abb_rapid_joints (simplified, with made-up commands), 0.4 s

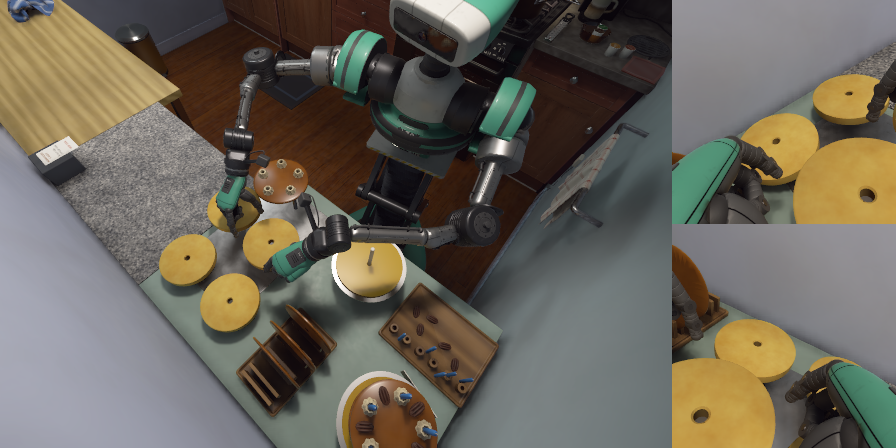R joints 59 75 -52 111 69 -55 50, 535 -276 143, 6 34 -94, 99 -11 2, 56, tips 15 -1 125, 15 95 126, 6 43 74, -10 40 66, -22 39 60. L joints 76 11 -65 73 63 -60 36, 581 -123 144, -15 -34 -93, -90 44 -2, 56, tips 15 2 124, 15 -96 126, 7 -44 75, -10 -40 66, -21 -39 59. Torso joints 277. Base. Camera 790 142 887, -44 -24 -87, -50 87 1
T_ROB_R: MoveAbsJ [58.6,74.6,-52.2,110.9,69.3,-54.5,49.6], v10, fine, tool0;
T_ROB_R: g_MoveTo 55.9;
T_ROB_R: Set_thumb [14.7,-1.5,124.7];
T_ROB_R: Set_index [14.7,95.5,125.9];
T_ROB_R: Set_middle [6.1,43.5,74.0];
T_ROB_R: Set_ring [-10.0,40.0,65.8];
T_ROB_R: Set_little [-21.7,39.2,59.8];
T_ROB_L: MoveAbsJ [76.0,10.9,-65.1,73.0,62.8,-60.3,36.3], v10, fine, tool0;
T_ROB_L: g_MoveTo 56.3;
T_ROB_L: Set_thumb [14.7,1.7,124.3];
T_ROB_L: Set_index [14.7,-95.6,125.8];
T_ROB_L: Set_middle [6.7,-43.6,74.8];
T_ROB_L: Set_ring [-9.8,-40.0,66.1];
T_ROB_L: Set_little [-21.1,-39.4,59.5];
Set_torso [277.2];
Set_base [0.0,0.0,0.0];

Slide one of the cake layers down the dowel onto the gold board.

T_ROB_R: MoveAbsJ [56.2,74.1,-53.4,110.3,66.8,-51.5,50.4], v80, fine, tool0;
T_ROB_R: g_MoveTo 55.8;
T_ROB_R: Set_thumb [14.7,-1.4,124.7];
T_ROB_R: Set_index [14.8,95.6,125.9];
T_ROB_R: Set_middle [6.1,43.2,73.3];
T_ROB_R: Set_ring [-10.1,40.0,66.0];
T_ROB_R: Set_little [-21.5,39.2,59.8];
T_ROB_L: MoveAbsJ [73.6,10.9,-66.0,72.9,61.1,-58.1,36.2], v80, fine, tool0;
T_ROB_L: g_MoveTo 56.2;
T_ROB_L: Set_middle [6.1,-43.4,74.4];
T_ROB_L: Set_ring [-9.9,-39.9,66.0];
T_ROB_L: Set_little [-21.3,-39.4,59.3];
Set_base [0.1,0.0,0.0];
